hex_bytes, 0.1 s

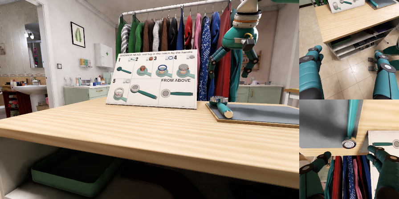R 273 -19 465, 7 87 50, -98 -3 18, 90, tips 0 -54 145, 12 53 146, -12 53 146. L -421 -104 62, 46 66 60, 75 6 -65, 126, tips 0 75 145, 12 -74 147, -12 -74 147. Base. Head -45 9. Camera 984, 0 16 99, 100 0 0

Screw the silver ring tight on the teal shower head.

done
